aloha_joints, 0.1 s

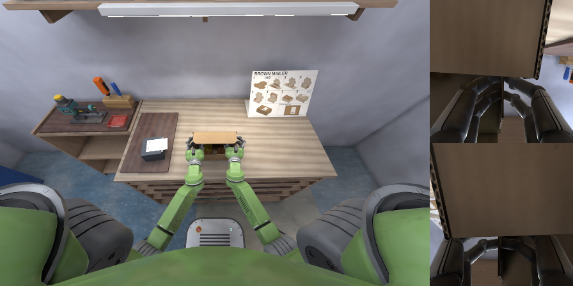R joints -24 -30 33 81 -72 -32 6, 563 -106 109, 99 -7 -16, 8 100 6, 0, tips 17 -9 129, 18 5 130, -18 6 130, -18 -9 130. L joints -26 -25 17 95 -66 -36 0, 547 110 113, 98 7 -16, -8 99 -6, 0, tips 19 7 146, 18 -5 145, -18 -5 145, -18 7 145. Torso joints 734. Base. Head 0 57. Camera 95 1 773, 55 0 -84, 0 -100 0
[-0.447, -0.433, 0.304, 1.662, -1.150, -0.620, 0.008, 0.00, 0.019, 0.007, 0.146, 0.018, -0.005, 0.145, -0.018, -0.005, 0.145, -0.018, 0.007, 0.145, -0.422, -0.523, 0.580, 1.418, -1.259, -0.566, 0.105, 0.00, 0.017, -0.009, 0.129, 0.018, 0.005, 0.130, -0.018, 0.006, 0.130, -0.018, -0.009, 0.130, 0.734, 0.000, 0.000, 0.000, 0.002, 0.995]

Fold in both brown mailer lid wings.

[-0.445, -0.432, 0.300, 1.662, -1.155, -0.619, 0.017, 0.00, 0.019, -0.021, 0.128, 0.018, 0.031, 0.120, -0.018, 0.035, 0.114, -0.018, -0.030, 0.118, -0.420, -0.521, 0.581, 1.416, -1.257, -0.567, 0.104, 0.00, 0.018, 0.005, 0.121, 0.018, -0.016, 0.114, -0.018, -0.017, 0.112, -0.018, 0.013, 0.113, 0.734, 0.000, 0.000, 0.000, 0.001, 0.993]
